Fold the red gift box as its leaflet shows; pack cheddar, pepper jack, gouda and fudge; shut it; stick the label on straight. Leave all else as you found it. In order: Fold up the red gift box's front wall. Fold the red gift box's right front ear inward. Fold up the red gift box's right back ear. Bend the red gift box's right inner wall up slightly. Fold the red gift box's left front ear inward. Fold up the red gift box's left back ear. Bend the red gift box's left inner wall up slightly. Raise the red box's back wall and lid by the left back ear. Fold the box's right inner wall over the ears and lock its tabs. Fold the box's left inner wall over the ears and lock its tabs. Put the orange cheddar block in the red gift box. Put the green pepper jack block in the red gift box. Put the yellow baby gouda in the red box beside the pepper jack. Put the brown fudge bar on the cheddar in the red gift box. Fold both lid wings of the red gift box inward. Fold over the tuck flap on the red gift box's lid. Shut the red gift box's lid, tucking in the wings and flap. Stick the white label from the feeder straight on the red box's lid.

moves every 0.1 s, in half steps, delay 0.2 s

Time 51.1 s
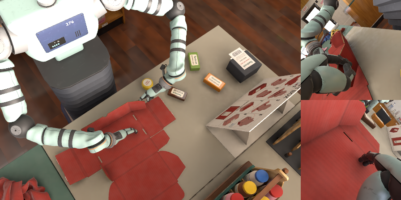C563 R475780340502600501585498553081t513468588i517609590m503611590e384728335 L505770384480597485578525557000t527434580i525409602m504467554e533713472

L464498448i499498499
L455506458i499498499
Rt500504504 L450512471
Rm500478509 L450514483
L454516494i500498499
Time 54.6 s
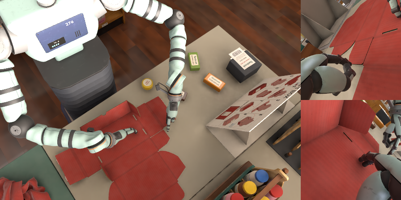C563 R475779340503600501585497553081t513469589i517610590m503610591e384728335 L531776363500599488501512599000t527434580i524408602m504467554e533716461

L491510494
Rm500479507 L488504490
L486502490
Rm501480507 L488502490i501501501
Rt501505504 Li502501501
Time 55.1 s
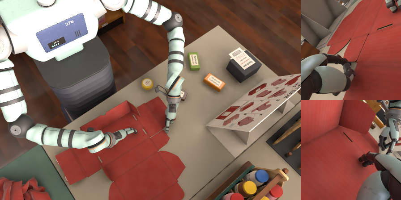C563 R475779340503600501584498553081t513469589i517610590m503610591e384728335 L529779362500599487501513599000t527434580i523407601m504467554e531719461

L493504495
Rm501481508 L493504495499500506500
L495504495495502515500i504499499
L495504497491502518500
L493502497489502518500i505497499
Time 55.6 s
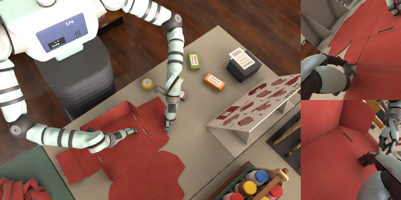C563 R475779340503600501584497553081t513469589i517610590m503610591e384728335 L528779361496599484500516599000t527434580i520410603m504467554e531720461

L493500497489502518500i505497499
Rm500482508 L493496495489502516500i506496499
L491492494489502516500i506495498
L488486492491502516500i507494498
L486482492490502514500
